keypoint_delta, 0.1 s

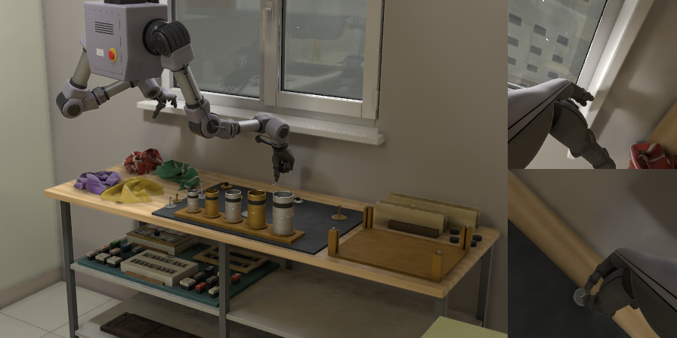R 99 888 2867, -11 97 -20, 38 23 90, 0, tips 14 35 124, 21 56 125, 5 44 66, -12 42 58, -27 39 53. L -384 685 3197, -21 81 56, -65 31 -69, 96, tips 15 12 123, 26 -105 124, 5 -106 125, -16 -106 122, -40 -102 103. Base. Camera 970, 0 28 96, 100 -1 0

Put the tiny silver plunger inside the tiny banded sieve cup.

R462489470504500498503501508t503511497i499491497m500501498r500501499l500501499 L500500500 B500500500
